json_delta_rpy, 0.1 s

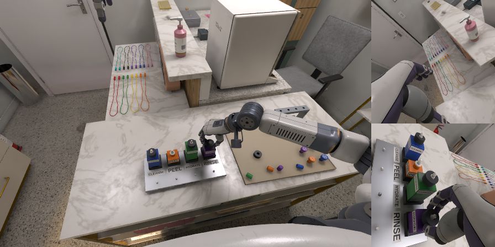R 465 -191 107, -1 -1 -100, 55 83 -1, 26, tips 15 26 124, 24 67 125, 6 68 125, -9 41 58, -21 41 52. L 620 81 559, 0 0 -100, -100 0 0, 96, tips 15 12 123, 21 -106 124, 4 -106 125, -13 -107 122, -28 -104 102. Base. Camera 125 -16 687, 62 -13 -77, -20 -98 0

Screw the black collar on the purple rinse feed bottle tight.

{"right": {"rotation": {"roll": 0.0, "pitch": 0.1, "yaw": -10.1}, "grip": 0.12}}
